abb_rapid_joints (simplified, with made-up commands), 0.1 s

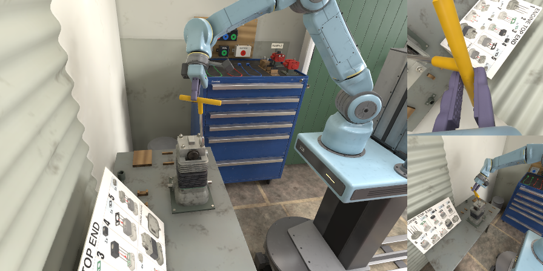R joints 16 33 11 86 19 72 -24, 642 35 439, 17 62 -76, 32 70 64, 14. Torso joints 574. Camera 746 663 691, -18 -84 -51, -98 18 5
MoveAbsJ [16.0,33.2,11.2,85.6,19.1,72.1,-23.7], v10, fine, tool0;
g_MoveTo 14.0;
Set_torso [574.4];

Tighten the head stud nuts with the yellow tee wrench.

MoveAbsJ [16.0,33.2,11.1,86.3,19.8,71.1,-23.5], v30, fine, tool0;
g_MoveTo 0.0;
